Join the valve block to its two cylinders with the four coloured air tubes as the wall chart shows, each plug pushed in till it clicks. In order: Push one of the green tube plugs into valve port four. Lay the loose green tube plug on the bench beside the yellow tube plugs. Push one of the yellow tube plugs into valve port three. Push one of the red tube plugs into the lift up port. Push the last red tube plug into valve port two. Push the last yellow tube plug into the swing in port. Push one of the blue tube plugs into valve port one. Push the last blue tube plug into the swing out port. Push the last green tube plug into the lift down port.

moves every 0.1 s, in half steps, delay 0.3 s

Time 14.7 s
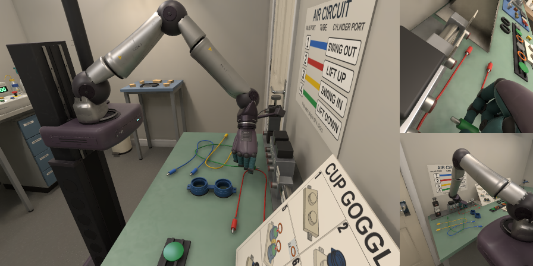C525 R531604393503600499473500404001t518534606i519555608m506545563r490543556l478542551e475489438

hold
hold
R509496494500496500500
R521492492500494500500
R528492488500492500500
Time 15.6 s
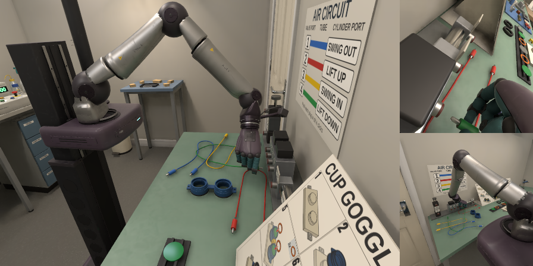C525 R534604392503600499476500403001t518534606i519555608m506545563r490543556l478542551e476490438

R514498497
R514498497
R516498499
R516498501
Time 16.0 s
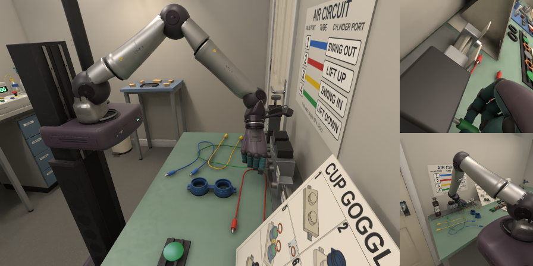C525 R537604391503600499478500402001t518534606i519555608m506545563r490543556l478542551e477491437

R518498500
R520498500
R520498500
hold
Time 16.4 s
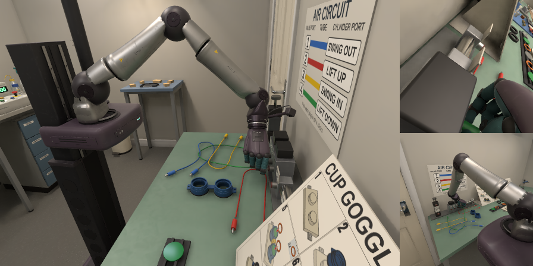C525 R539604391503600499477500403001t517534606i519555608m506545563r490543556l478542551e478493436

hold
hold
hold
R504496501t501506498i502491495
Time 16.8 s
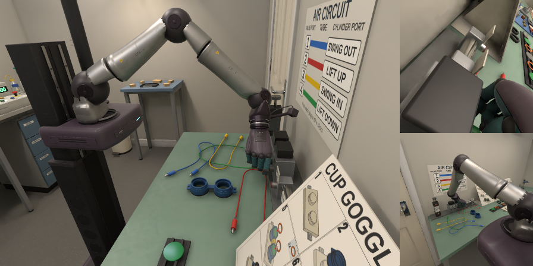C525 R541604391503600499477500403001t516534606i519555608m506545563r490543556l478542551e479494436

R496496501t501500500i500499500
R492492500t500498501i500502500
R490486500t500496500i499503499
R485472505t499491500i499511499m500499503r500499502l500499501
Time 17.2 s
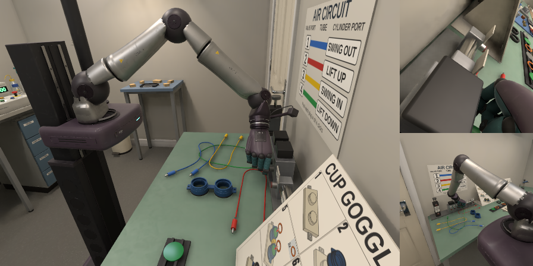C525 R541604391503600499477500403001t516534606i519556608m506545563r490543556l478542551e479494436

R481456516t500491501i498512499m500500506r501496503l501497503
R482456551499498494500t501496500i499508500m500500506r500499505l501498505
R485464587498496488500i500502500m500500506r500499503l501499503e466460546
R490478620497492484500t501502499i500499500m500499505r500501505l500500502
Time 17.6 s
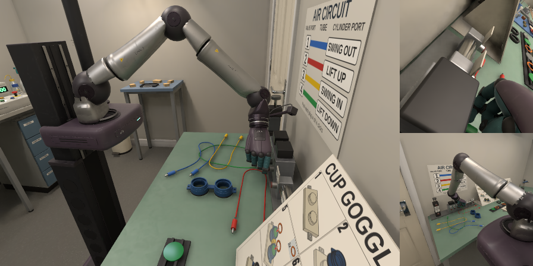C525 R540602391503600499478500402008t516530607i518561608m506544563r490543556l478541551e478492436

R491488638496492482500i500499500m500499504r500499505l500500502
R493496648498492482500i500499500m500500503
R491504649498492482500r500500502
R492514642498492480500r500500501l501500502
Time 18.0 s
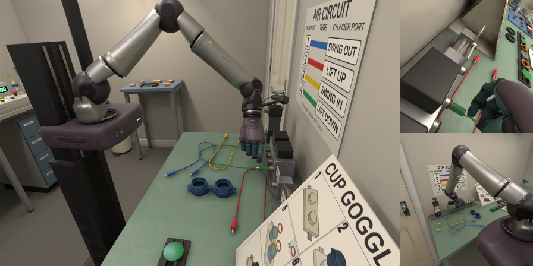C525 R538596402508600498480500402016t517526607i517568608m506544571r490541561l478539555e472485442

R494526630498492480500r500500501
R496544603498492480500
R499556574498492482500l500500501
R502556540499494484500l500500501e504540542
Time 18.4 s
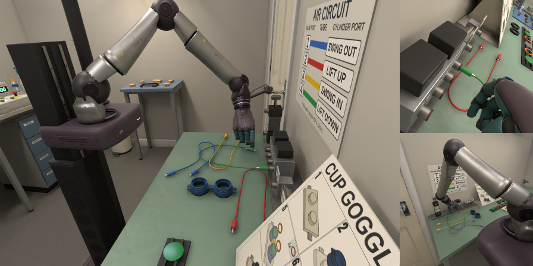C525 R538597425518598497484500401014t517527606i517568608m506544574r490541565l478539557e467484456

R504546518500496488500
R503530505
hold
hold
